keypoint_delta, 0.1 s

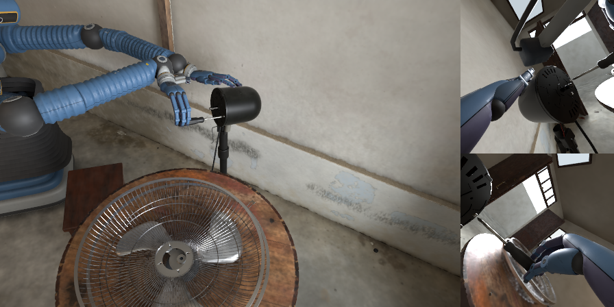R -133 755 853, 19 74 -65, 40 -66 -64, 20, tips 14 28 144, 25 63 143, 7 63 144, -9 53 138. L -20 807 1046, 49 68 -55, -74 66 15, 18, tips 62 -120 84, 32 -152 120, -15 -155 126, -22 -144 125. Camera 1616, 3 73 68, 100 -5 0

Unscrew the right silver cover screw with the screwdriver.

R505490487491508516480534532t503526497i496479492m499487494r500499499 L501512492494501500474524504t500499500i499523515m494516509r507513508
